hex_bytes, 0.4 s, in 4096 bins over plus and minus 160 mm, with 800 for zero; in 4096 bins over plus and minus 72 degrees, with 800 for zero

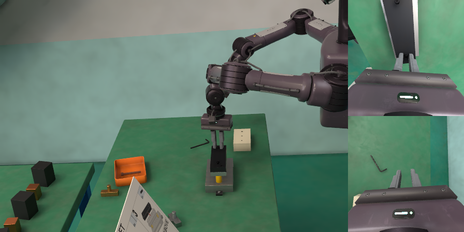R 81 895 2145, -54 81 23, 0 -28 96, 26. L 80 942 1815, 0 100 0, -95 0 31, 15. Base. Camera 1053, -4 41 91, 100 9 0

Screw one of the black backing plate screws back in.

800800800800800800C467FE7FE8028018034A1DC4800800800
